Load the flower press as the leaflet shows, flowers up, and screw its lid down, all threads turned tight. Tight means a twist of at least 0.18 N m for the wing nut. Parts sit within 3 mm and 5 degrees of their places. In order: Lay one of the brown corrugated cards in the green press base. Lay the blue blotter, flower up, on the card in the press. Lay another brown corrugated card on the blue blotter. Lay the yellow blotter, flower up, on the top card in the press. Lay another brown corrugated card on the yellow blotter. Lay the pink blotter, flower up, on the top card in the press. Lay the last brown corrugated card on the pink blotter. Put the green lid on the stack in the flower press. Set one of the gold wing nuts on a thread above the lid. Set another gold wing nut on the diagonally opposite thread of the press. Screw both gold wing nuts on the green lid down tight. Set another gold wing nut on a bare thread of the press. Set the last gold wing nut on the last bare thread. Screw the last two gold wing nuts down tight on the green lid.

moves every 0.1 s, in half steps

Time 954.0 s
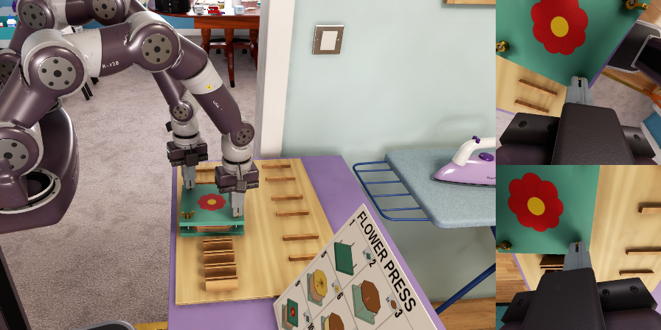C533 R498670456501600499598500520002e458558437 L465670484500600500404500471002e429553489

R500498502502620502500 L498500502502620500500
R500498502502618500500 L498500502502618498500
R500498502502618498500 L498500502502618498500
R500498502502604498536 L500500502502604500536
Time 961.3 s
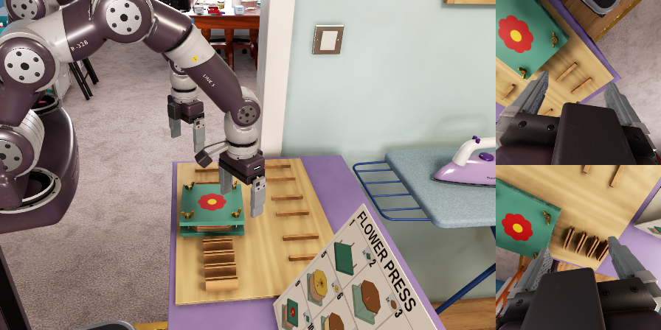C533 R500647437501600500565500424094e451542423 L463648502500600500431500572094e417537500

done
